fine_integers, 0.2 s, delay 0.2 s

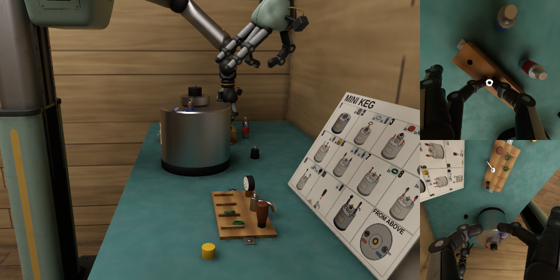R 526 -288 341, -13 28 -95, -91 -41 1, 23, tips 0 -21 129, 23 102 129, 0 19 131, -23 103 129. L 535 384 68, 1 0 -100, 64 -76 0, 7, tips 0 12 144, 23 -88 140, 0 -13 146, -23 -91 139. Base. Camera 355 -1030 388, 7 96 -28, 100 -7 0
52649,-28847,34128,-24702,16075,3997,2270,0,-2110,12932,2303,10231,12946,0,1931,13105,-2303,10265,12919,53467,38358,6848,-29509,-10778,-141,720,0,1222,14431,2303,-8759,14044,0,-1267,14577,-2303,-9064,13877,0,0,0

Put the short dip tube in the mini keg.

52663,-28851,34119,-24695,16071,4004,2270,0,-2133,12936,2303,10262,12961,0,1971,13099,-2303,10212,13008,53471,38375,7053,-29511,-10777,-142,0,0,791,14228,2303,-8169,14367,0,-601,14340,-2303,-8257,14299,-6,-10,1
